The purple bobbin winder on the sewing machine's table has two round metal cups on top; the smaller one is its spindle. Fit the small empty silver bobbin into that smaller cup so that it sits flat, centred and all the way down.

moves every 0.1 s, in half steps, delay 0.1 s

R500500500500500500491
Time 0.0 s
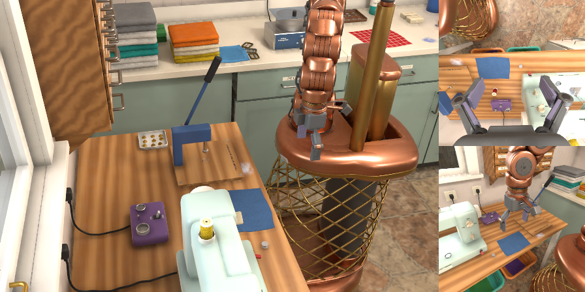C536 R562700515500600500521500402096e575619570

R496506498
R490516495498498501482
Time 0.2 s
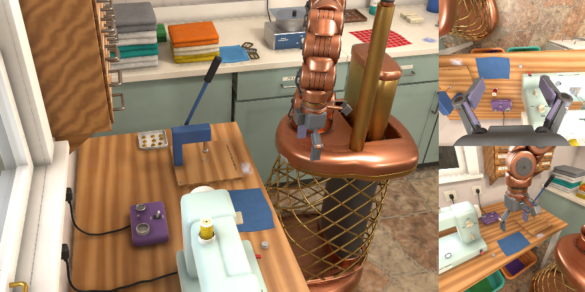C536 R562700515500600500521500402093e575619570

R481534488499494503500
R472550482499490506486
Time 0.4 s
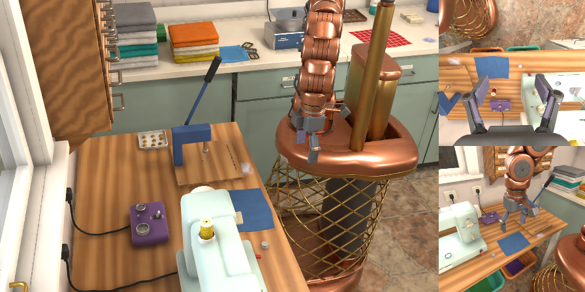C536 R561702514499600499522499402079e574620570

R464566475497486507500
R459576471495484508485
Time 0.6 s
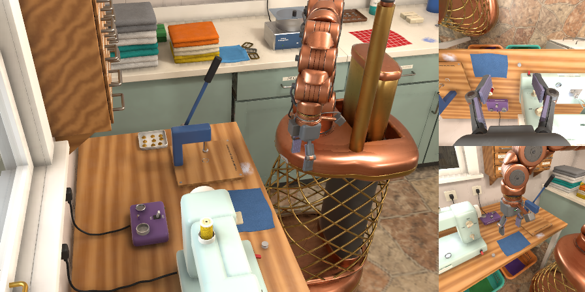C536 R558709512497600500526500403071e573622567

R458582470495484508500
R459584471494484509485
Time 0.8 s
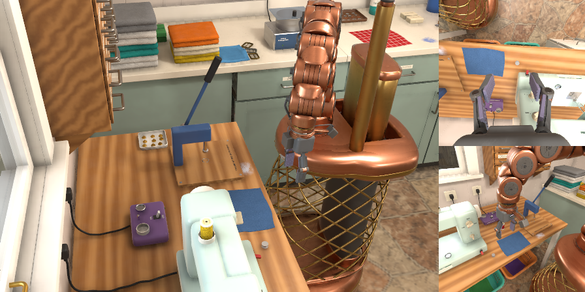C536 R553718509495600498532500405062e571627562

R458588474494484509500
R458586474495484508485
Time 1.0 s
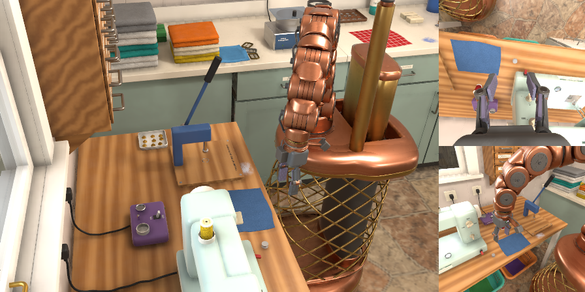C536 R547730505492600496539500408050e567634556

R461586470494484509500
R463588474494484509491
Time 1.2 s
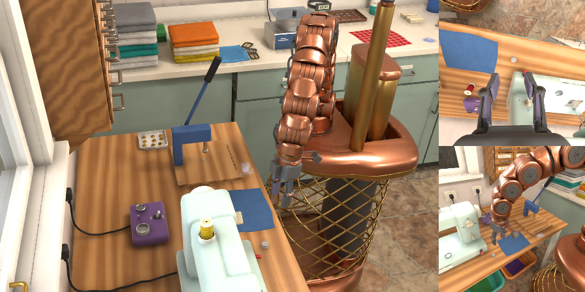C536 R543739502489599494544499410041e564640551

R468590478496484509500
R471586480494484509500
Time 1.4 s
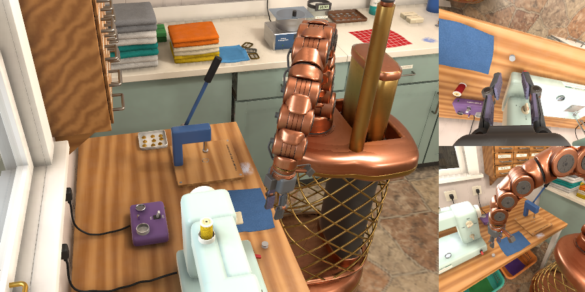C536 R539749499487599493549500413038e562647546

R479578485494486509500
R486564492495490508500
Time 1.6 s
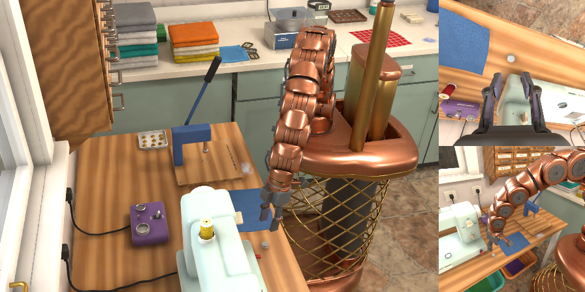C536 R537756498485598491553500415038e561650545

R491546494496492505500
R496530498
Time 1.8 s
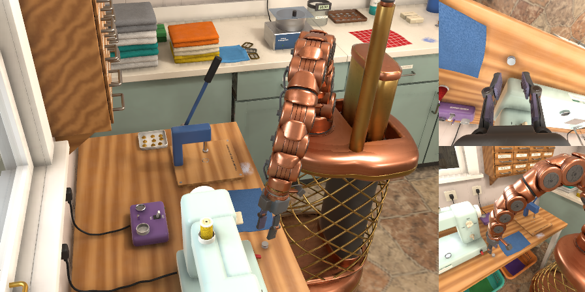C536 R536763497483598489556501417038e560656541

R499516498
hold
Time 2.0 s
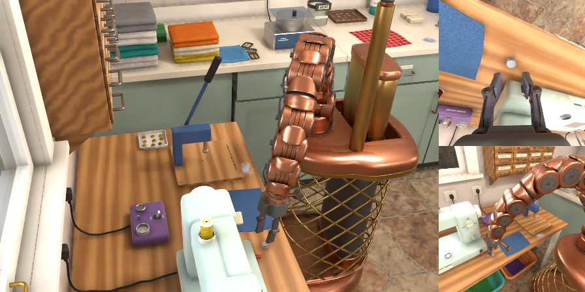C536 R536765497483598488557500418038e560657541

hold
R501502502500500500497
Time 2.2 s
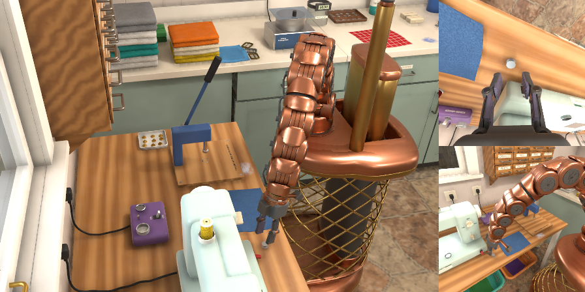C536 R536765497483598488557500418038e560658540

R499512503
R499522503500500500497
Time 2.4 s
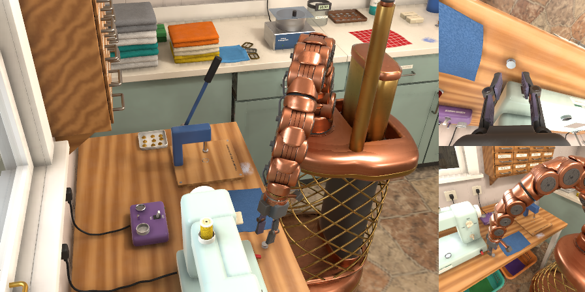C536 R536766497483598488557500418035e560658540

R498530501
R500532500
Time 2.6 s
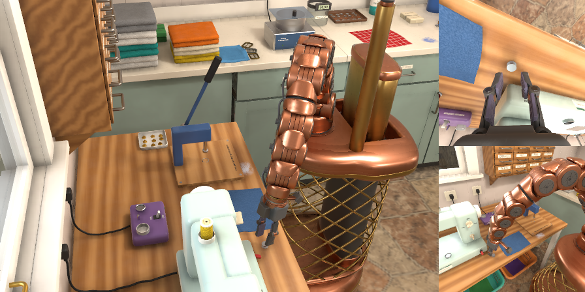C536 R535769497483598488557500418034e560659540

R500524500
R500514500498500501495
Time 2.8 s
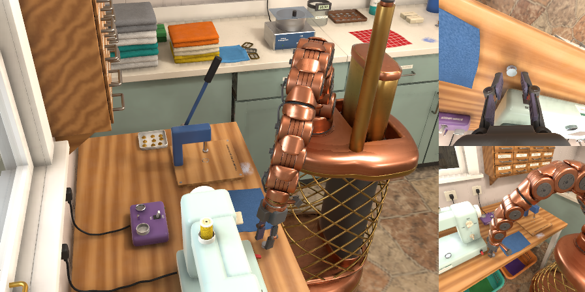C536 R535772497483598489557500418034e560662538

R498508501
hold
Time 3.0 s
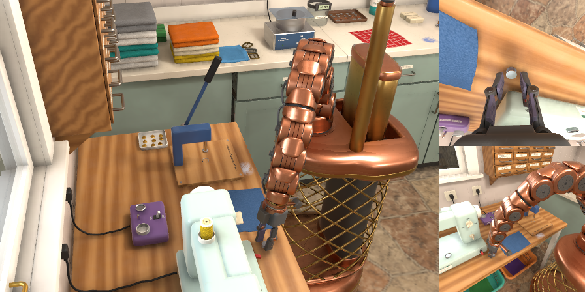C536 R535774497483598488557500418029e560664537

R501500502
R501500502500500500471
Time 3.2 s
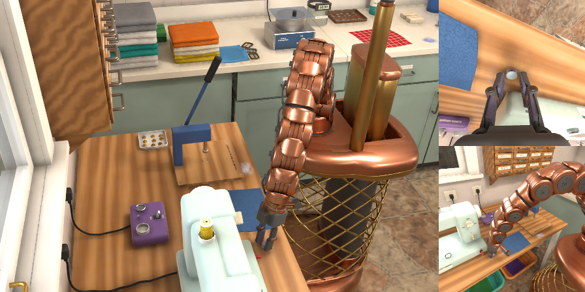C536 R535774497483598488557500418029e560664537

hold
hold
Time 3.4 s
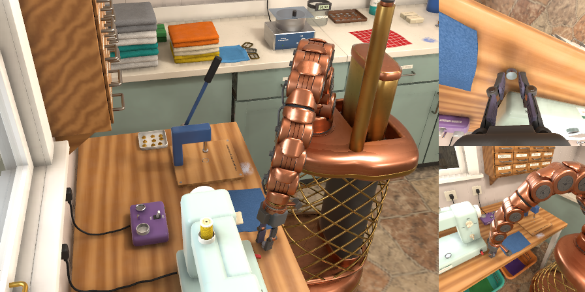C536 R535774497483598488557500418022e560664537

hold
hold
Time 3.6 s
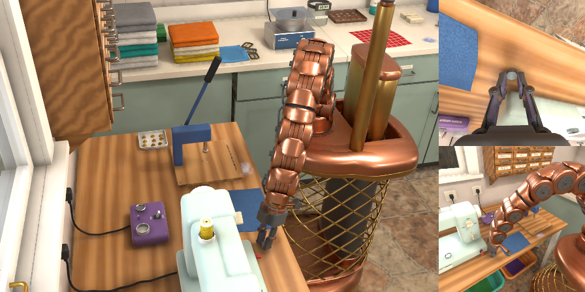C536 R535774497483598488557500418019e560664537

hold
hold
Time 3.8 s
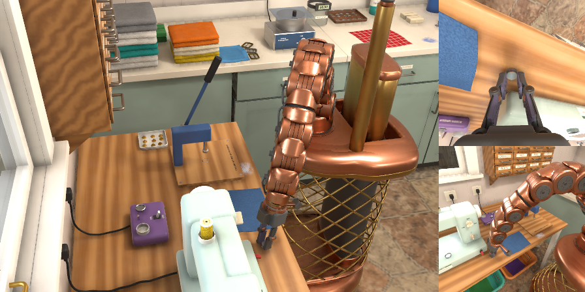C536 R535774497483598488557500418019e560664537

hold
hold
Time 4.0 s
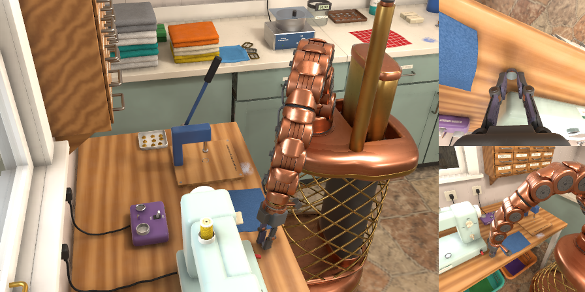C536 R535774497483598488557500418019e560664537

hold
R500488500
R497476502
R489458505
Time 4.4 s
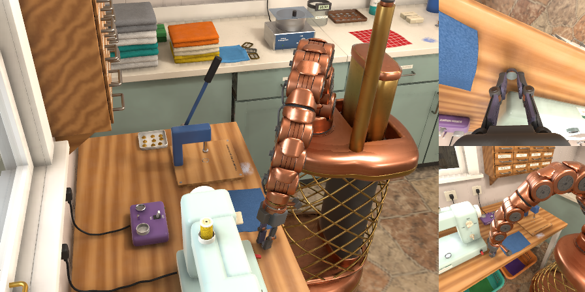C536 R535773497483598488557500418019e560663538

R475446508502502499500e475464527
R453440519502506499500
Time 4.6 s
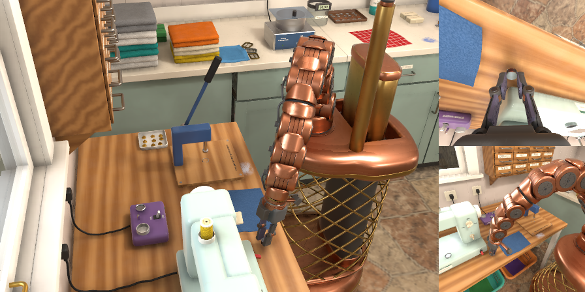C536 R534767498483598488557500418019e558658542

R434446534500508500500
R419454545500512500500
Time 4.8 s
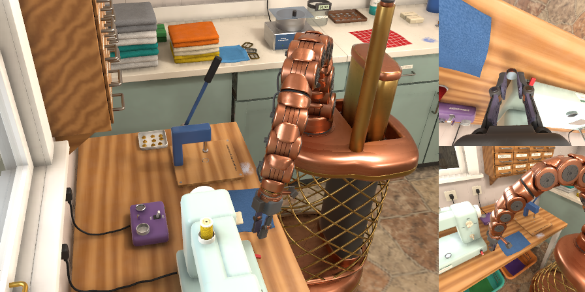C536 R528761500483598489555500416019e552654547

R414464551501514502500
R411478557501516502500
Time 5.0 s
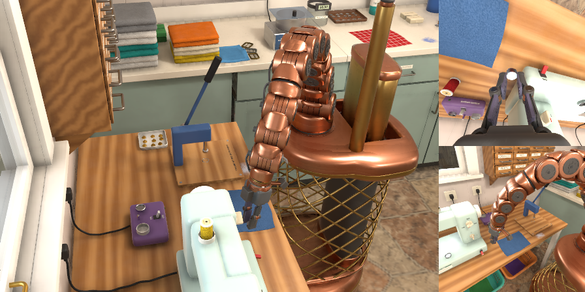C536 R521757504483598489552499414019e549652549

R410486560501518502500
R408494556500518500500
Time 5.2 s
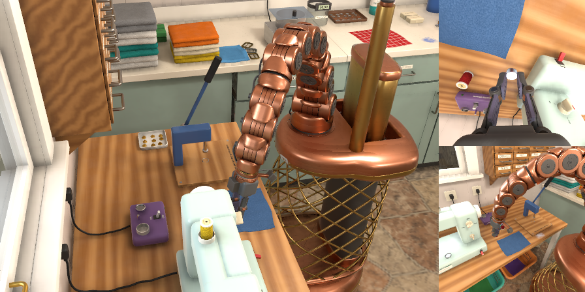C536 R509754512482598490545499411019e540650557

R405496551501516502500
R399498541501516502500
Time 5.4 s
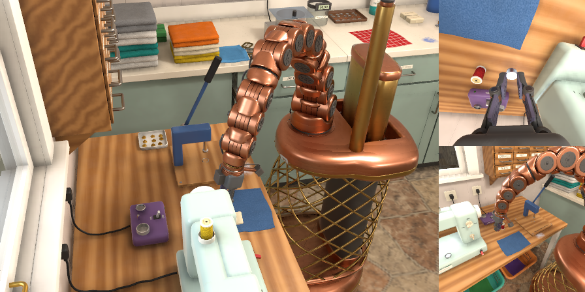C536 R502753517482598491541499409019e537650559

R396498529501516502500
R392500519501516502500
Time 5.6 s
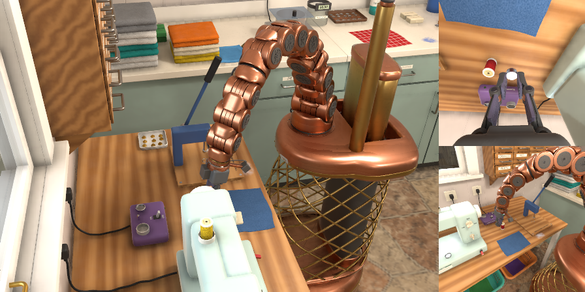C536 R491753522481598492535499407019e529651562

R392498512501516502500
R393504505501516502500
